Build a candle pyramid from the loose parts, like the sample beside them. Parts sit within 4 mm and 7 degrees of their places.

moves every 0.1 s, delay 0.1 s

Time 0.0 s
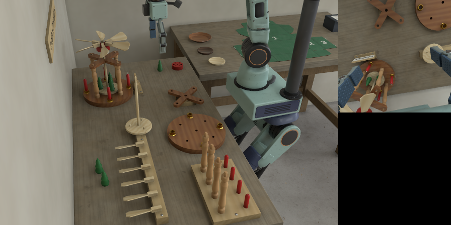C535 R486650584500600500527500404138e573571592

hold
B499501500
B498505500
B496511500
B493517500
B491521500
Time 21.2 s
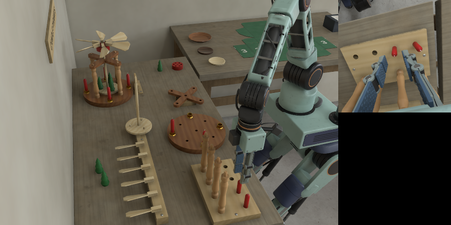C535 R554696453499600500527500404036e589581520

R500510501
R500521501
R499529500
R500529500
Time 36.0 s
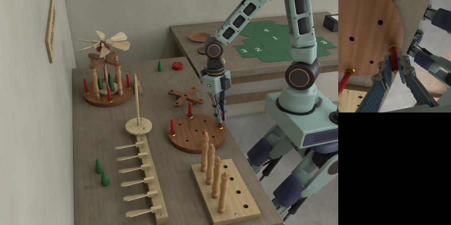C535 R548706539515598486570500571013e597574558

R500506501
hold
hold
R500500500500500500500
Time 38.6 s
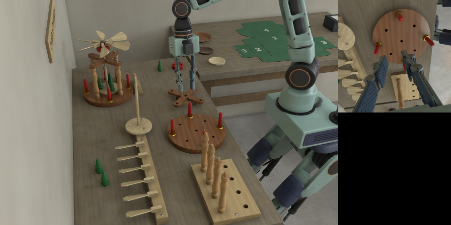C535 R508667542506598480597499526034e589577560

R446470500500524501500
R447470501500522501500
R447470501500521501500
R449474500500518501500
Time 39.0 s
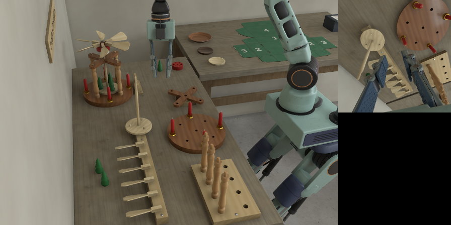C535 R485653543499598480600500493034e574584561

R454479500500515500500
R466493500500510500500
R478505500500506501500
R490506500500503501500
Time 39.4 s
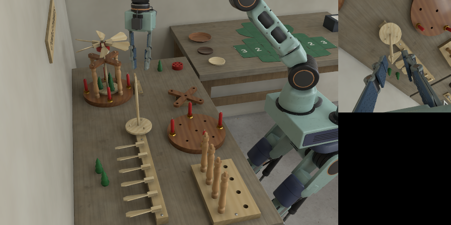C535 R470649543496598480597499476034e560595560

R497503500
hold
hold
R498512497
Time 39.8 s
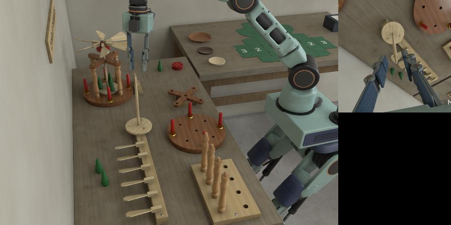C535 R469650543495598480597500476034e559595560

R497526493
R496538491
R497543491
R498543491
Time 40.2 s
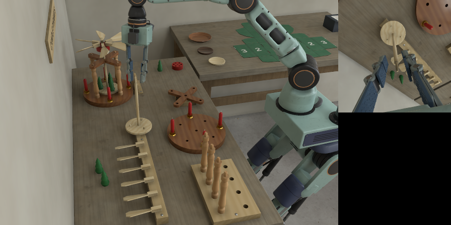C535 R468662540495598480597500476034e559596560

R498540492
R498530494
R498519496
R500509498
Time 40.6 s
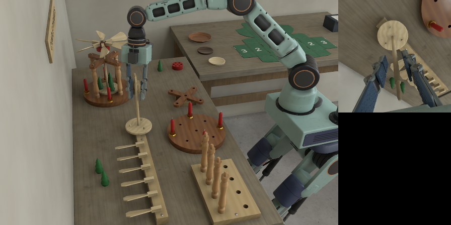C535 R467678536495598480597500476034e557598559

hold
hold
hold
R499500500500500500466
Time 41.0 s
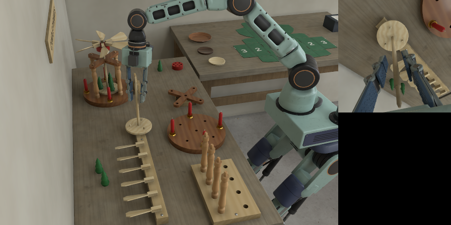C535 R467679536495598480597500476034e557597559

hold
R500500500
hold
hold
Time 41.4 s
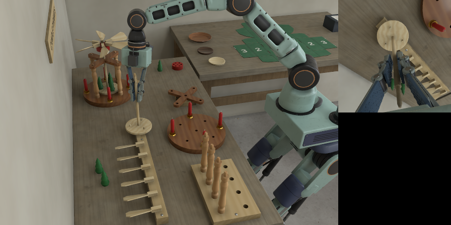C535 R467679536495598480597500476010e557598559

hold
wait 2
R500489500
R501478500
R505469499
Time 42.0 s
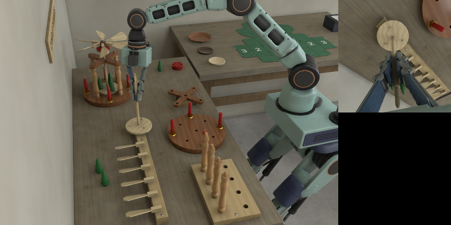C535 R467677536495598480597500476009e557597559

R512465499
R527464499
R544470499
R556478498
